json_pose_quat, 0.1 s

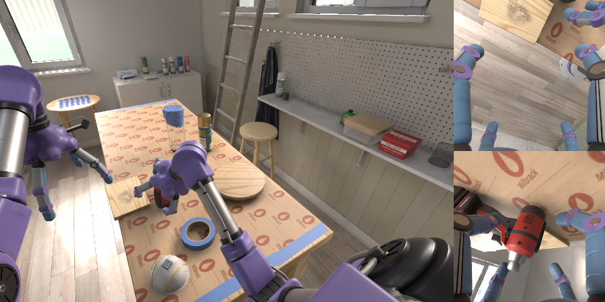R 696 -237 1011, 63 16 -76, 6 97 25, 125, tips 0 -73 179, 72 0 179, 0 72 179, -70 0 179. L 738 6 1139, 0 0 -100, -42 -91 0, 195, tips 0 110 179, 110 0 179, 0 -110 179, -110 0 179. Camera 90 -56 1551, 66 -52 -54, -62 -78 0
{"right": {"position": [0.696, -0.237, 1.011], "rotation": [0.327, 0.068, 0.937, 0.107], "gripper": 0.125, "thumb": [0.000, -0.073, 0.179], "index": [0.072, 0.000, 0.179], "middle": [0.000, 0.072, 0.179], "ring": [-0.070, 0.000, 0.179]}, "left": {"position": [0.738, 0.006, 1.139], "rotation": [0.000, -0.976, 0.216, 0.000], "gripper": 0.195, "thumb": [0.000, 0.110, 0.179], "index": [0.110, 0.000, 0.179], "middle": [0.000, -0.110, 0.179], "ring": [-0.110, 0.000, 0.179]}}

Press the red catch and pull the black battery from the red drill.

{"right": {"position": [0.698, -0.243, 1.043], "gripper": 0.126, "thumb": [0.000, -0.072, 0.179], "index": [0.073, 0.000, 0.179], "middle": [0.000, 0.073, 0.179], "ring": [-0.072, 0.000, 0.179]}}
